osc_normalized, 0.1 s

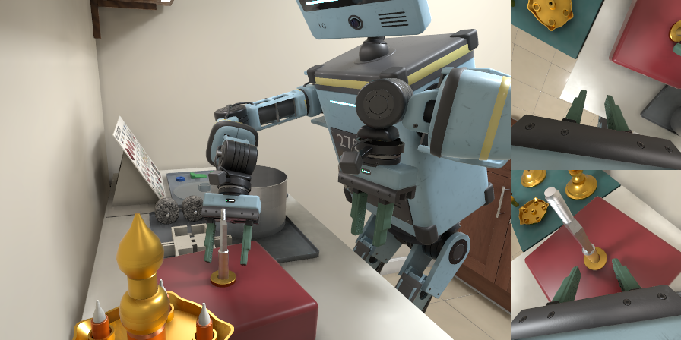R 537 162 902, 30 53 -79, 87 -50 -1, 58. L 351 332 1001, 1 -1 -100, 18 -98 1, 34. Base. Camera 731 752 1261, -38 -88 -28, -92 39 2

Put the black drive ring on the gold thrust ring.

[-0.012, -0.142, 0.035, 0.003, 0.012, -0.028, -0.06, 0.000, 0.000, 0.000, 0.000, 0.000, 0.000, 0.38, 0.000, 0.000, 0.000]
